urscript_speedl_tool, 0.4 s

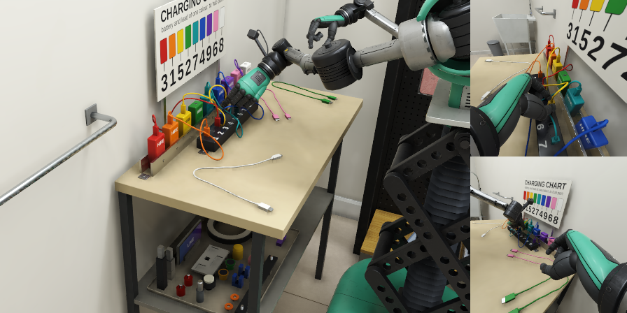R 285 582 1741, -31 78 -54, -90 -42 -10, 12, tips 15 28 124, 15 66 126, 7 43 74, -10 40 66, -21 39 60. L 0 668 1474, -61 78 17, 33 5 94, 0, tips 15 -36 124, 16 -55 125, 7 -45 63, -10 -43 56, -22 -42 51. Base. Camera 744, 2 50 87, 100 -4 0

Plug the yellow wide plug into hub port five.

speedl(in_tool([0.000, 0.000, 0.000, 0.00, 0.00, 0.00]), a=5) # right
rq_move(223) # right
set_thumb([0.000, 0.000, 0.000]) # right
set_index([0.000, 0.000, 0.000]) # right
set_middle([0.000, 0.000, 0.000]) # right
set_ring([0.000, 0.000, 0.000]) # right
set_little([0.000, 0.000, 0.000]) # right
speedl(in_tool([-0.015, -0.002, -0.006, 0.00, 0.00, 0.00]), a=5) # left
rq_move(255) # left
set_thumb([0.000, 0.000, 0.000]) # left
set_index([0.000, 0.000, 0.000]) # left
set_middle([0.000, 0.000, 0.000]) # left
set_ring([0.000, 0.000, 0.000]) # left
set_little([0.000, 0.000, 0.000]) # left
set_base([0.000, 0.000, 0.000])
